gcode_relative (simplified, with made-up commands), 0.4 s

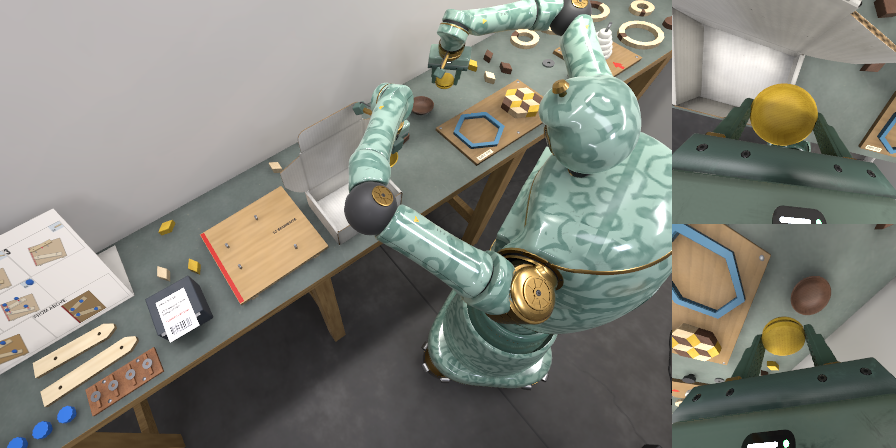R 511 -351 1024, 8 -23 -97, 93 36 -1, 55. L 507 21 1041, 12 -4 -99, -29 -96 0, 82. Base. Camera 178 584 1829, 35 -36 -87, -81 -57 -9

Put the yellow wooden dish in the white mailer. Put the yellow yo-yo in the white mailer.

T1 G91 G1 X-24.9 Y69.6 Z17.6 A-0.2 B-0.5 C-15.1 S46.7
T2 G91 G1 X5.6 Y12.2 Z2.3 A-0.2 B-0.4 C-3.4 S77.7
